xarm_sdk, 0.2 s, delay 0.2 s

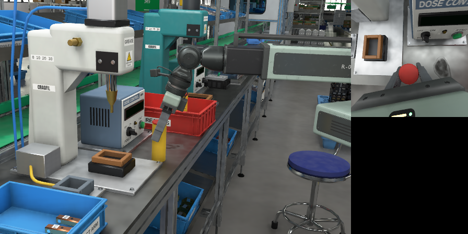R 414 589 72, 18 29 -94, 85 -53 0, 45. Camera -647 1094 460, 85 -45 -27, -46 -89 4
arm.set_servo_cartesian([413.9, 588.9, 71.7, -179.9, -20.1, 58.0])
arm.set_gripper_position(346)

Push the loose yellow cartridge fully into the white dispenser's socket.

arm.set_servo_cartesian([414.3, 588.4, 104.1, -180.0, -20.2, 58.1])
arm.set_gripper_position(268)
